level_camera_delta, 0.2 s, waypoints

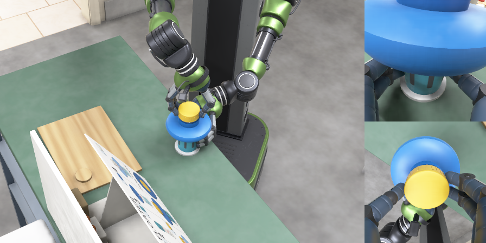R 47 1098 1112, -2 100 2, -97 -2 23, 50, tips 0 -33 145, 12 33 146, -12 34 146. L 49 1210 1121, -47 23 -85, -88 0 48, 49, tips 0 33 145, 12 -33 146, -12 -33 146. Base. Camera 2145, 2 72 70, 100 -3 0

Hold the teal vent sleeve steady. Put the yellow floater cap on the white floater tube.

R499503498499573500485t500514498i500489498m500487497 L501506500501500500486t500479494i500518496m500519495 B500501500
